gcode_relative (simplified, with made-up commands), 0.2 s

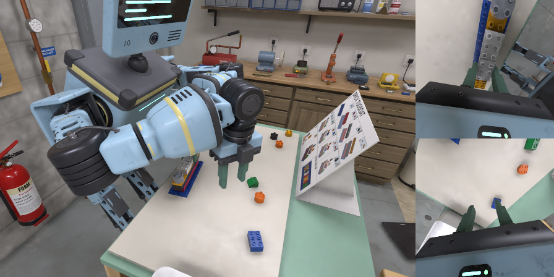R 549 -249 186, 0 -1 -100, 62 78 -1, 44. L 351 -79 82, 0 0 -100, -99 -12 0, 31. Base. Camera 648 -690 571, -30 80 -52, 93 37 3

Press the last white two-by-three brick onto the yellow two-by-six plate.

T2 G91 G1 X-1.3 Y0.9 Z-4.8 A0.0 B0.0 C0.0 S0.2
